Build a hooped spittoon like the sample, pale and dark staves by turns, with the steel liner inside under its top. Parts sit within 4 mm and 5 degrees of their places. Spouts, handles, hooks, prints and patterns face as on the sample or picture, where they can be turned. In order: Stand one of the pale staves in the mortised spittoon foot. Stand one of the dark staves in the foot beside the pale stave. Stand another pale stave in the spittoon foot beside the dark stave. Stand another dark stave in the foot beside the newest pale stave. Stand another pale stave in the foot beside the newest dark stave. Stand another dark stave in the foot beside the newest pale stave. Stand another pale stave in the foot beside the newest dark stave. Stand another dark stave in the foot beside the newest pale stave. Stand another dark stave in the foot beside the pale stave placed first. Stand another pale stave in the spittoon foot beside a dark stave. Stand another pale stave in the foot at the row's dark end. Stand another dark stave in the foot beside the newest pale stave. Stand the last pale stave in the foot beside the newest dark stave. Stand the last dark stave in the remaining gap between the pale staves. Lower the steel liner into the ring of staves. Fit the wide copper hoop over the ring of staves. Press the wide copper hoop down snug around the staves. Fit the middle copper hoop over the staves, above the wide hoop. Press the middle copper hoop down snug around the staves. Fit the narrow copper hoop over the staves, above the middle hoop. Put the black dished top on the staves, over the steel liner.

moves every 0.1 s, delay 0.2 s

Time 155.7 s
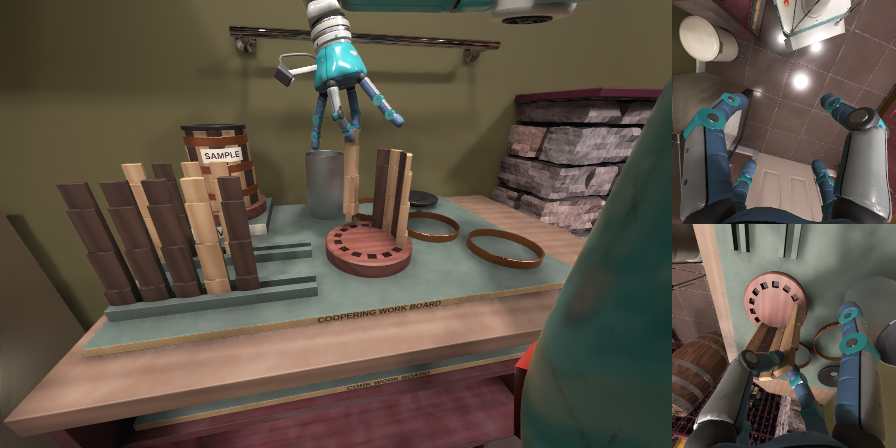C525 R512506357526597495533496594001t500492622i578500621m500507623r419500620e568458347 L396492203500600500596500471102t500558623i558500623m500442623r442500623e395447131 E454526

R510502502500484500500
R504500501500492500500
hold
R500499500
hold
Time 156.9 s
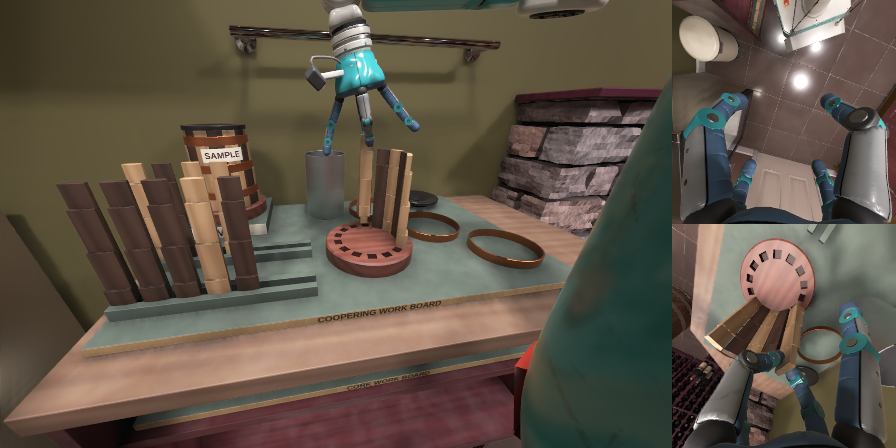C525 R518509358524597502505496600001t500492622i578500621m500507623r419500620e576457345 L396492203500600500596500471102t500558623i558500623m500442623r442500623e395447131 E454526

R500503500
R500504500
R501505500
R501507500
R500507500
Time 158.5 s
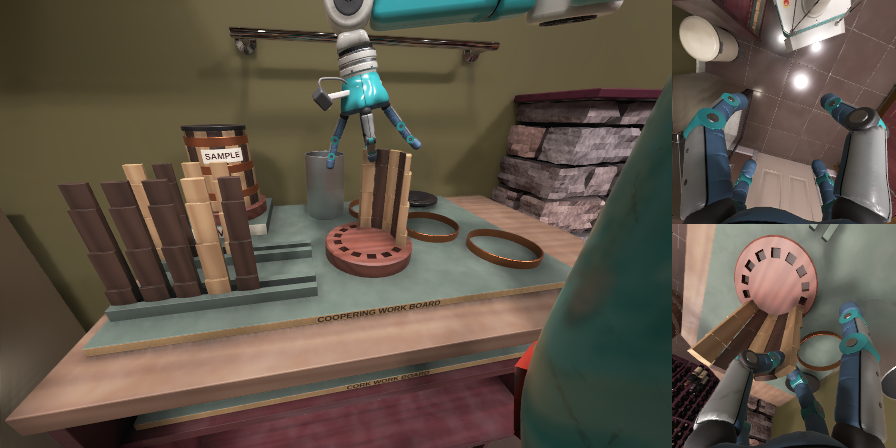C525 R518515359522597503505495600001t500493621i578500621m500507622r419500620e577459346 L396492203500600500596500471102t500558623i558500623m500442623r442500623e395447132 E454526

hold
R501505501t500510494m500483490r498500499
R501499501t500501500m500499500r499500500
R500499501t500499500m500501500
R500498500t500498500m500502500
R501493499t500497499m500503499r501500500
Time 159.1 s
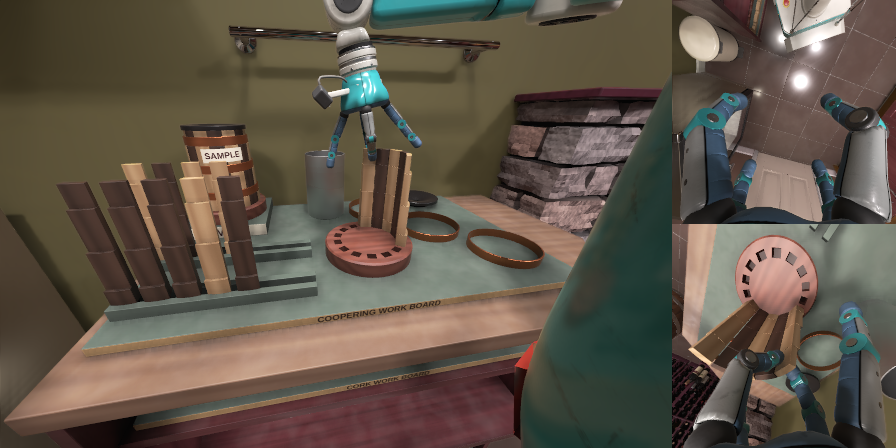C525 R519514358523597503505496600004t500491622i578500621m500509623r419500620e577459345 L396492203500600500596500471102t500558623i558500623m500442623r442500623e395447131 E454526

R500486499t500494500i505500497m500507500r496500497
R498478497500500502500t500494500i510500494m500507500r490500493
R495474494500499503500t500496501i511500493r489500492
R488477488500498505500t500498501i511500493m500503501r490500492
R480484480499497508500i509500493r493500494
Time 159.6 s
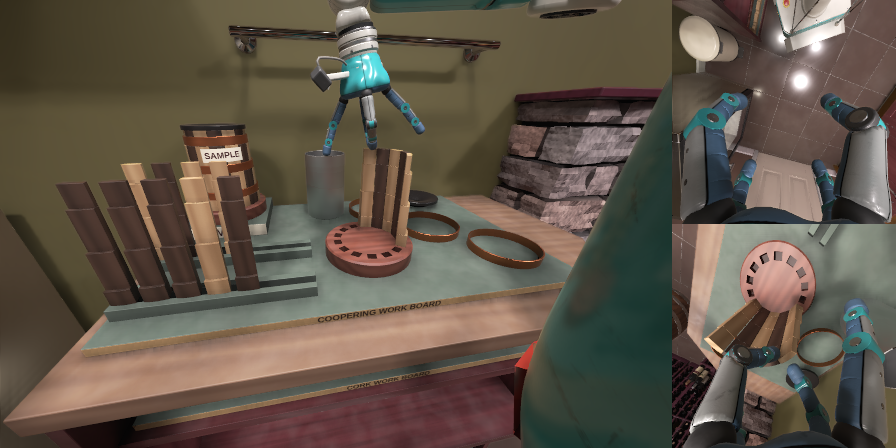C525 R517506357521598503504496600018t500484622i586500617m500516622r412500615e577456345 L396492203500600500596500471102t500558623i558500623m500442623r442500623e395447131 E454526

R469492471499496510500i507500494r495500496
R460498462499495512500
R456503457498494513500e477504506
R454505456498493514500i502500499e473506506
R455506457498493513500e471508506
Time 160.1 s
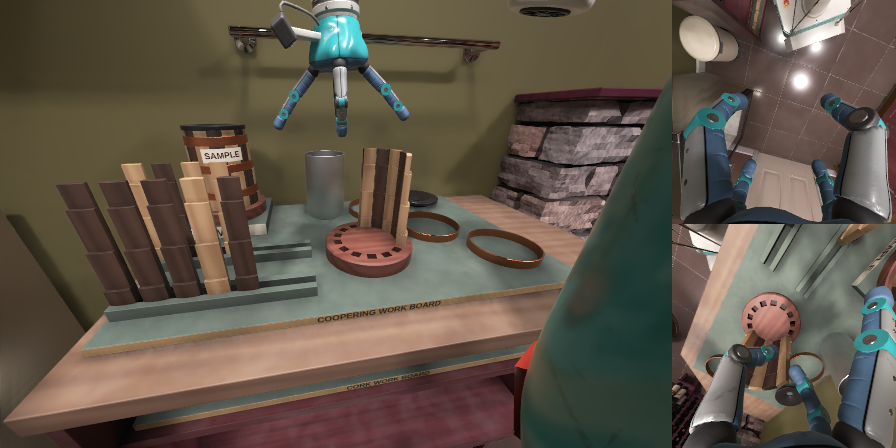C525 R499503341501600502496498600021t500483623i595500609m500517623r404500609e569457347 L396492203500600500596500471102t500558623i558500623m500442623r442500623e395447131 E454526

R457506459497494513500e468509504
R465505466497495511500
R472505474498496508500
R479505480499497506500
R484505485499498505500
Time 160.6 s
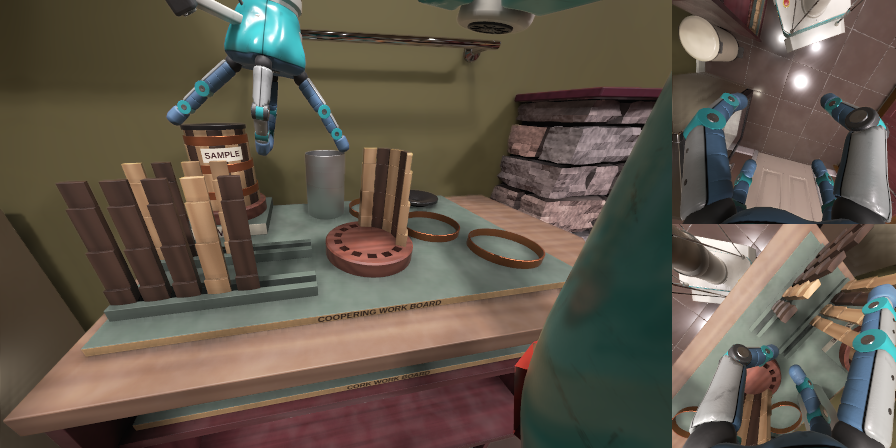C525 R477507322481598498486500599021t500483623i596500608m500517623r404500609e554461349 L396492203500600500596500471102t500558623i558500623m500442623r442500623e395447131 E454526

R489503489499498504500
R492502493499499503500
R496501496
hold
hold
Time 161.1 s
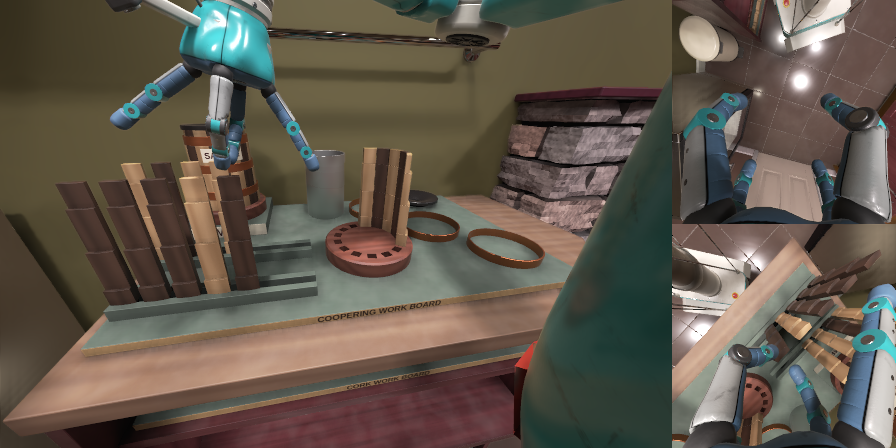C525 R471509317475597496483500599021t500483623i596500608m500517623r404500609e549464349 L396492203500600500596500471102t500558623i558500623m500442623r442500623e395447131 E454526

hold
R500502500
R500507500
R500511499
R500513499501500501500t500504500m500496500
R500512499m500495500
